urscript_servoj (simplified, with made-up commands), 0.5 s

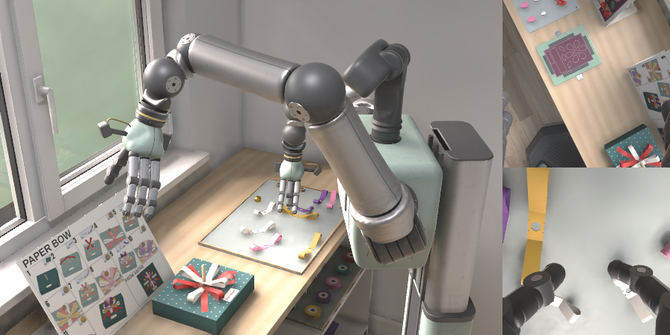R joints 83 116 -104 110 -68 4 2, 219 -580 85, 5 14 -99, 15 98 15, 36, tips 0 -27 145, 23 100 131, 0 26 146, -23 101 130. L joints 155 14 -132 86 -79 37 -94, 589 196 550, 37 23 -90, 52 -85 0, 126, tips 0 76 145, 23 -74 147, 0 -74 147, -23 -74 147. Torso joints 729. Base. Camera 339 1317 1167, 0 -89 -45, -100 0 -1
right: servoj([1.4549, 2.0270, -1.8162, 1.9268, -1.1921, 0.0730, 0.0328])
right: rq_move(183)
right: set_thumb([0.000, -0.027, 0.145])
right: set_index([0.023, 0.100, 0.131])
right: set_middle([0.000, 0.026, 0.146])
right: set_ring([-0.023, 0.101, 0.130])
left: servoj([2.7022, 0.2408, -2.2963, 1.5002, -1.3821, 0.6423, -1.6437])
left: rq_move(0)
left: set_thumb([0.000, 0.076, 0.145])
left: set_index([0.023, -0.074, 0.147])
left: set_middle([0.000, -0.074, 0.147])
left: set_ring([-0.023, -0.074, 0.147])
set_torso([0.729])
set_base([0.000, 0.000, 0.0000])

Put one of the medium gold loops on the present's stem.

right: servoj([1.4425, 2.2157, -1.9238, 1.9056, -1.0889, 0.0721, 0.1027])
right: rq_move(182)
right: set_index([0.023, 0.103, 0.128])
right: set_ring([-0.023, 0.103, 0.130])
left: servoj([2.6986, 0.2390, -2.2970, 1.4985, -1.3801, 0.6403, -1.6423])
set_torso([0.730])
set_base([0.000, 0.000, -0.0002])
